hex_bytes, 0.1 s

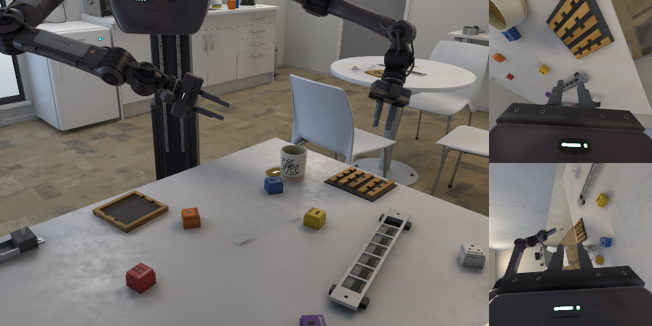R -54 355 1085, 92 39 5, -38 91 -19, 26. L 414 435 1214, -26 82 -51, 96 27 -6, 28. Base. Camera 640, 1 42 91, 100 -1 0

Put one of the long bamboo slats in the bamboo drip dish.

7E47AE86F7DB81C8F1C358058667D982589198EBFE800800800
